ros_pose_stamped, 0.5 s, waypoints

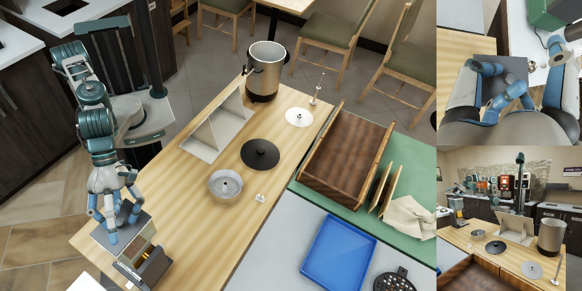R 667 -71 1141, 64 -8 -77, -10 -100 2, 40, tips 0 -31 157, 100 0 154, 0 28 158, 22 0 112. Base. Camera 1052 59 1862, -58 22 -78, 34 94 1
pose: {position: {x: 0.6668, y: -0.0714, z: 1.1410}, orientation: {x: 0.939, y: -0.044, z: 0.341, w: 0.024}}
gripper: {position: 0.0402}
thumb: {thumb_x: 0.0000, thumb_y: -0.0308, thumb_z: 0.1567}
index: {index_x: 0.1002, index_y: 0.0000, index_z: 0.1542}
middle: {middle_x: 0.0000, middle_y: 0.0284, middle_z: 0.1581}
ring: {ring_x: 0.0224, ring_y: 0.0000, ring_z: 0.1119}
base: {forward: 0.0000, left: 0.0000, turn_left: 0.000}

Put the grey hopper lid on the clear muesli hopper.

pose: {position: {x: 0.6490, y: -0.0691, z: 1.1600}, orientation: {x: 0.939, y: -0.044, z: 0.341, w: 0.024}}
gripper: {position: 0.0379}
thumb: {thumb_x: 0.0000, thumb_y: -0.0282, thumb_z: 0.1580}
index: {index_x: 0.1006, index_y: 0.0000, index_z: 0.1545}
middle: {middle_x: 0.0000, middle_y: 0.0291, middle_z: 0.1581}
ring: {ring_x: 0.0224, ring_y: 0.0000, ring_z: 0.1120}
